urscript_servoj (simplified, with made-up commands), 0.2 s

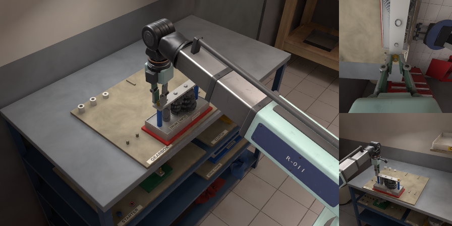R joints 4 101 100 100 0 -101 -102, 696 -41 164, 0 0 -100, -99 -14 0, 16. Torso joints 614. Base. Camera 125 540 826, 50 -55 -66, -73 -68 1
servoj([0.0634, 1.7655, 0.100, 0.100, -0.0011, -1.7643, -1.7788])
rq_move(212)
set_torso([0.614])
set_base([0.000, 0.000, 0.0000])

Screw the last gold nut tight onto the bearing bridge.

servoj([0.0633, 1.7654, 0.100, 0.100, -0.0014, -1.7650, -1.1538])
rq_move(236)
set_base([0.000, 0.000, 0.0001])
